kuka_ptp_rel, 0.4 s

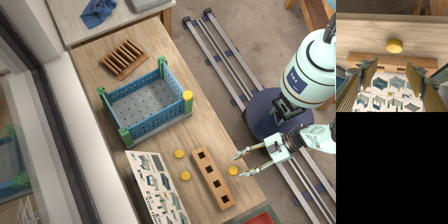R joints -42 61 143 41 -69 19, 622 260 87, 78 -11 -61, 14 99 0, 70. Torso joints 220. Camera 1059 443 1545, -15 -37 -92, -90 43 -3

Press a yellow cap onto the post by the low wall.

PTP_REL {A1 0.22, A2 0.80, A3 -0.32, A4 -0.55, A5 -0.48, A6 0.35}
